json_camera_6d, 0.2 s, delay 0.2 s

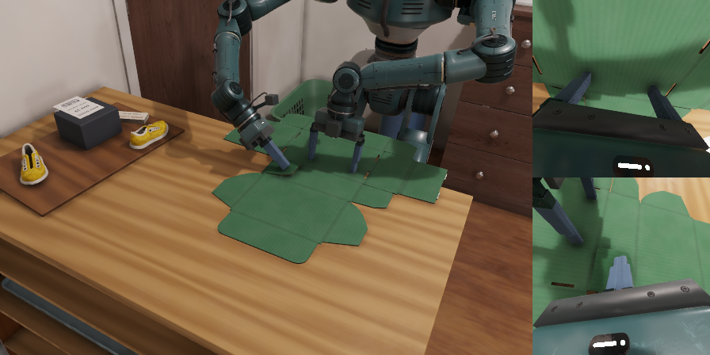R 42 -34 1102, 64 76 7, -20 26 -94, 0. L 163 -42 1130, -10 88 46, 86 31 -40, 101. Base. Camera 653, 1 -80 -59
{"right": {"position": [0.042, -0.034, 1.102], "rotation": [0.739, -0.592, -0.321, -0.204, 0.258, -0.944], "gripper": 0.000}, "left": {"position": [0.163, -0.042, 1.130], "rotation": [0.493, -0.363, 0.791, 0.865, 0.306, -0.398], "gripper": 0.101}, "base": [0.000, 0.000, 0.000]}

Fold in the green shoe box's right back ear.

{"right": {"position": [0.032, -0.104, 1.108], "rotation": [0.766, -0.561, -0.315, -0.204, 0.253, -0.946], "gripper": 0.000}, "left": {"position": [0.164, -0.034, 1.136], "rotation": [0.493, -0.365, 0.789, 0.864, 0.311, -0.396], "gripper": 0.101}, "base": [0.000, 0.000, 0.000]}
